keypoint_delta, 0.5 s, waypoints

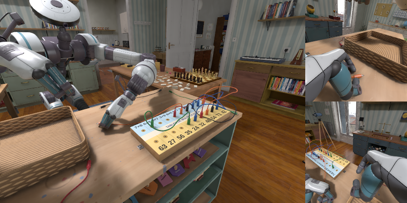R -258 142 377, 27 88 39, 81 1 -58, 11, tips 24 36 133, 26 80 135, 9 54 93. L -244 364 559, -64 76 5, 4 -3 100, 11, tips 24 -36 134, 26 -81 135, 9 -54 93. Camera 372, -1 41 91, 100 2 0

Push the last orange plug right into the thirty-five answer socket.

R500499500504501498497501503t500500500i500500500m500500500 L495508500500500504499500495t500500500i500500500m500500500
